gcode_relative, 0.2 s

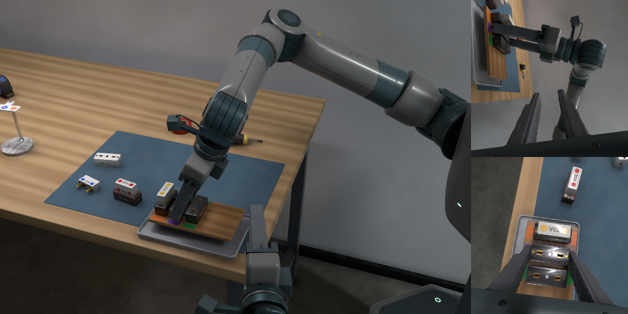R 712 -269 56, 30 -25 -92, -65 -76 0, 65. L 638 -47 170, -34 -94 0, 0 0 100, 31. Camera 909 549 761, -30 -76 -57, -93 36 0

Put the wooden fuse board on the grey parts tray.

T1 G91 G1 X-0.1 Y0.1 Z-0.6 A0.0 B0.0 C0.0 S54.6
